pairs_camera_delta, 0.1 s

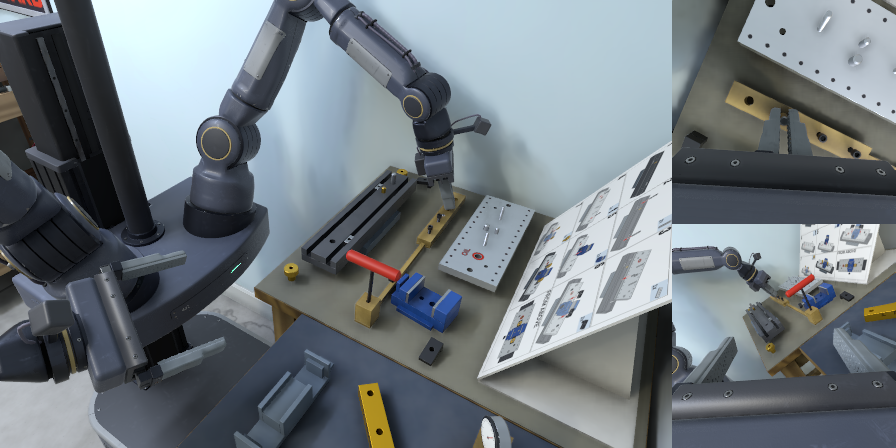R -168 92 533, 78 -21 59, 49 79 -36, 110. L 229 -47 916, 31 80 51, -19 58 -79, 8. Base. Camera 547, 2 -80 -60

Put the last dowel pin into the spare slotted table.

R: position x=+0 y=+0 z=+0 rotation rx=+0.0 ry=+0.0 rz=+0.0 | L: position x=+0 y=-10 z=-8 rotation rx=+0.0 ry=+0.1 rz=-0.1 grip=-8 | base forward=+0 left=+0 turn_left=+0.0
